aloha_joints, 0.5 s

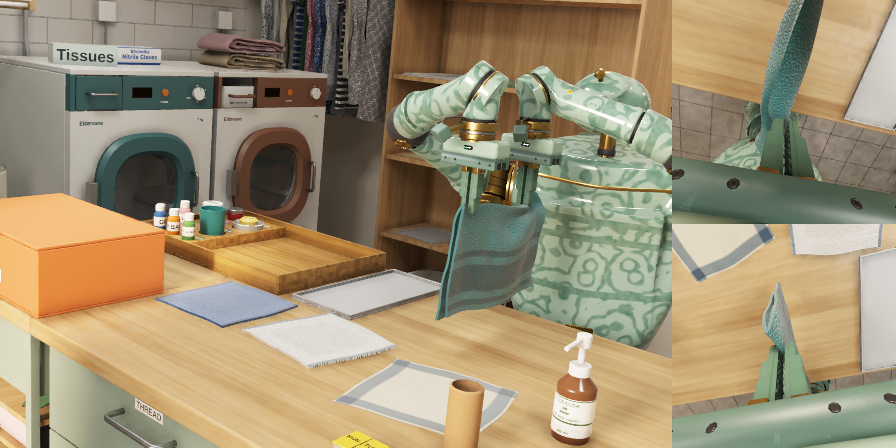R joints 133 31 -93 76 -120 137 -163, 549 -191 255, 0 1 -100, -36 -93 -1, 5. L joints 131 -11 -74 77 164 -132 124, 361 -124 251, 1 0 -100, -35 -94 0, 4. Torso joints 229. Base. Camera 2016 111 545, -91 -34 -22, -37 93 8
[2.287, -0.197, -1.292, 1.352, 2.854, -2.305, 2.158, 0.04, 2.314, 0.534, -1.619, 1.323, -2.088, 2.400, -2.845, 0.04, 0.229, 0.000, 0.000, 0.000]

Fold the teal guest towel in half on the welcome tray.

[2.289, -0.201, -1.294, 1.348, 2.858, -2.305, 2.159, 0.02, 2.314, 0.539, -1.616, 1.327, -2.089, 2.396, -2.844, 0.00, 0.229, -0.002, -0.004, 0.000]
